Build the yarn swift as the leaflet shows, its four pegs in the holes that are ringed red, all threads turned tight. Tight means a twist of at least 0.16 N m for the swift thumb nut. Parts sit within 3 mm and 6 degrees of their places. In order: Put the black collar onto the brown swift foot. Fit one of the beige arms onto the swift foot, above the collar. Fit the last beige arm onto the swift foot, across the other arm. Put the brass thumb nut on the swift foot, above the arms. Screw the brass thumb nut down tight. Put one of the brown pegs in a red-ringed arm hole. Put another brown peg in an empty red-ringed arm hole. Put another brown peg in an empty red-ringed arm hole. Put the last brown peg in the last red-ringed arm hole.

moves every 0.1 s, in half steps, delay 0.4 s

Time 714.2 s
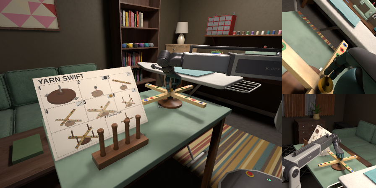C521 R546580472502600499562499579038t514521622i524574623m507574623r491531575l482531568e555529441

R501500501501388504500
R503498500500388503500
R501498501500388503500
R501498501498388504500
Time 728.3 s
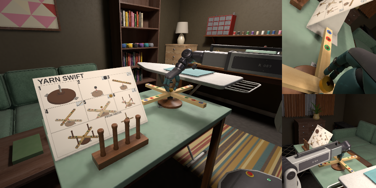C521 R546580472499600500407500462037t515522622i524574623m507574623r492532578l482532570e591529471

Rt500503501i500496500m500500499
Rt500502499i499496499m500496498
Rt501508496i499492498m500492497r500499496l500500498
R501500501t501514495i498490498m500489497l501499496
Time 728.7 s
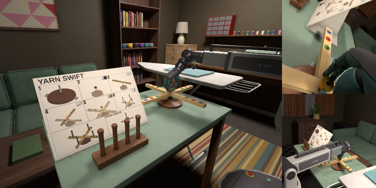C521 R546580472500600500407499463024t515528622i524567623m506568624r492532578l482532570e591529471

R501500501500514500500t501512496i499492499m500491498r500499496
R501500501499538499500t501513495i499492498m499491497r500499496l502499496
R503500500499566499500t502515495i499491498m499491497r500499496l501500496
R503500500500592500500t502516494m499490496r500499496l501500496
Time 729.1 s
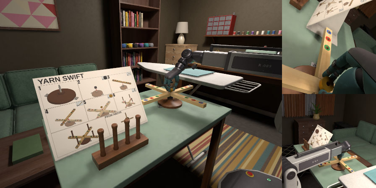C521 R546580472500600500407500463023t515529622i524566623m506567623r492532578l482532569e591529471

R503500500501606499500i498491498r500499496l501499496
R501500499501612499500r500499496l501500496
R500500500500614500500
R501500501500614500500t503514495i498490497m500489496r500499496l500500498
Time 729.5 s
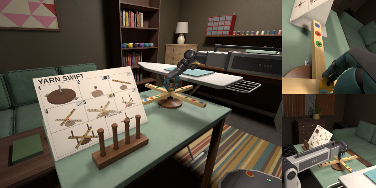C521 R546580472500600499400500496021t515529621i524565623m506567623r492530572l483531563e593529464

R501500501501612499500
R500500500501614499500t502514495r500500496l500500499
R500500500501614499500
R500500500501612499500
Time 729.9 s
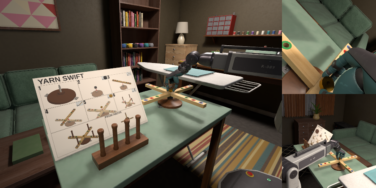C521 R546580471500600499428501570021t515530621i524565623m505567623r492529568l484531558e592529446

R500500500499614499500
R500500500499614499500
R500500500499606499500
R500498500497596497500
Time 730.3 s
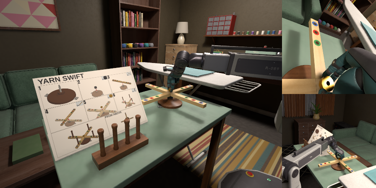C521 R546580472499600500503500600021t516530621i524565623m506567623r492529565l483531557e576529436

R499498501497570497500
R499498501499534499500t499515495m500491497r500500498
hold
hold
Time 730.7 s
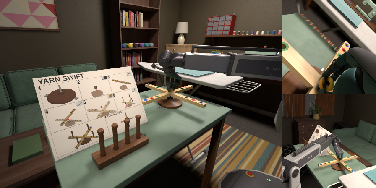C521 R546580472499600501573500569021t516530621i524565623m506566623r492529565l483531557e555529441

Rt500511497i499492499m500493498
Rt500504499i500497500m500497499r500500499
Rt500499500i500501500m500501500r500500501
Rr500500501
Rt500499500r499500500
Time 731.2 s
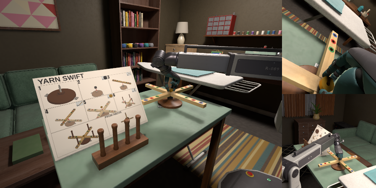C521 R545580472500600501587500550021t515530621i524565623m506567623r492529565l483531557e548529447

Rt500499500i499500500m500500499r500500499
Rt500497500i500502500m500502500
Rt500494500i499506500m500506500r500500503l500500502
Ri499507499r499501506l499500505
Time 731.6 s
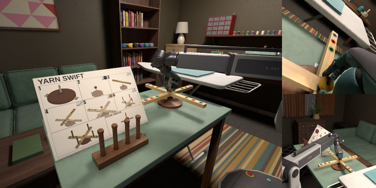C521 R545580472500600501587500550024t515528621i525567623m506568623r492529565l483531557e547529447

R501500501m500503500l499501510
Rt500498501i500502500l499501506
Rm501500500r500501503l500501504
R501500501500496500500r500501503l500501502
R501500501500476500500i500499500r500501503l500501502
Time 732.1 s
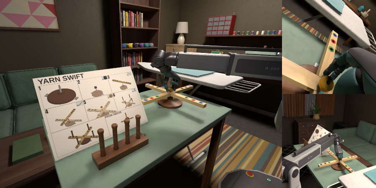C521 R545580472500600500587500550035t515523621i524573623m506574623r492529568l483531559e547529446

R501500501500450500500r500501503l500501502
R501500501500420500500r500501503l500501505
R503500500500400500500l500500504
R503500500501392501500
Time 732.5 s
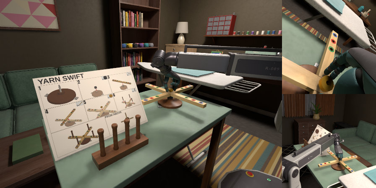C521 R545580472500600500586500551038t515521622i524575623m506574623r492530574l482532565e548529446

R503500500501390501500
R503500503501388501500
R503500503501388501500
R503498503500388503500
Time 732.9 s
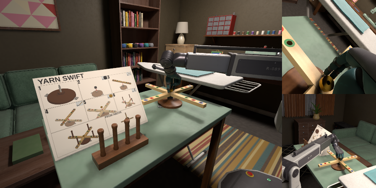C521 R545580472500600499549500587038t515521622i524574623m507574623r492531578l482532570e559529438

R503498503500388503500
R503498503500388503500
R503498503500388503500
R502498506500390503500
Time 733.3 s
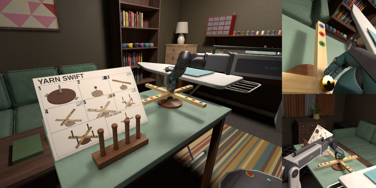C521 R546580471501600500480501598038t515521622i524574623m507574623r492532578l482532570e581530437

R501498507499392501500
R500498506497400503500
R500498506497414503500
R500500503499448501500
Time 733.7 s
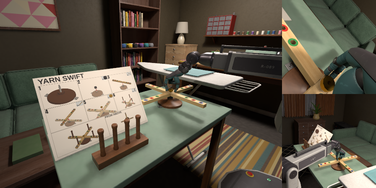C521 R546580471501600500410501543038t515521622i524574623m507574623r492532578l482532570e594529450

hold
R501500501
R501498501497500500500
hold
